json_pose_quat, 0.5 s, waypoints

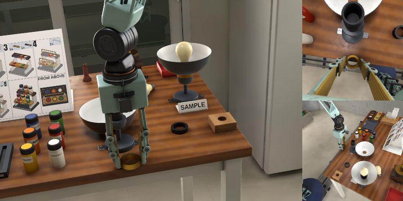R 574 -369 35, 0 0 -100, -100 -1 0, 57. Camera 651 626 703, -13 -88 -45, -98 18 -7
{"arm": {"position": [0.574, -0.369, 0.035], "rotation": [0.001, 0.710, -0.704, -0.001], "gripper": 0.057}}

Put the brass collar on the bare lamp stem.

{"arm": {"position": [0.576, -0.388, 0.153], "rotation": [0.002, 0.751, -0.660, 0.001], "gripper": 0.050}}
